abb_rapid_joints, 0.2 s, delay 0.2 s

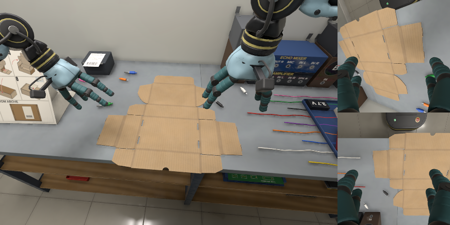R joints 142 35 -123 108 -51 81 147, 416 -134 236, 0 0 -100, 0 100 0, 112, tips 19 -66 131, 19 66 131, -19 66 131, -19 -66 131. L joints 87 72 -77 102 -65 85 107, 458 261 167, 0 -47 -88, 24 86 -45, 112, tips 19 66 131, 19 -66 131, -19 -66 131, -19 66 131. Torso joints 640. Base. Head 4 50. Camera 130 6 516, 64 4 -77, 7 -100 0
T_ROB_R: MoveAbsJ [142.0,35.4,-123.1,107.6,-50.8,81.5,146.7], vmax, fine, tool0;
T_ROB_R: g_MoveTo 111.7;
T_ROB_R: Set_thumb [18.6,-65.8,131.2];
T_ROB_R: Set_index [18.6,65.7,131.2];
T_ROB_R: Set_middle [-18.6,65.7,131.2];
T_ROB_R: Set_ring [-18.6,-65.7,131.2];
T_ROB_L: MoveAbsJ [87.2,72.1,-77.1,102.1,-65.0,85.4,107.2], vmax, fine, tool0;
T_ROB_L: g_MoveTo 111.7;
T_ROB_L: Set_thumb [18.6,66.1,131.0];
T_ROB_L: Set_index [18.6,-66.1,131.0];
T_ROB_L: Set_middle [-18.6,-66.1,131.0];
T_ROB_L: Set_ring [-18.6,66.1,131.0];
Set_torso [639.8];
Set_base [0.0,0.0,0.0];
Set_head [3.9,49.8];

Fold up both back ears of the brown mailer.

T_ROB_R: MoveAbsJ [142.1,35.4,-122.9,107.4,-50.7,81.7,146.7], vmax, fine, tool0;
T_ROB_L: MoveAbsJ [94.9,67.5,-83.0,104.0,-65.3,85.3,126.9], vmax, fine, tool0;
T_ROB_L: Set_ring [-18.6,66.2,131.0];
Set_torso [638.1];
Set_base [0.0,0.2,0.0];
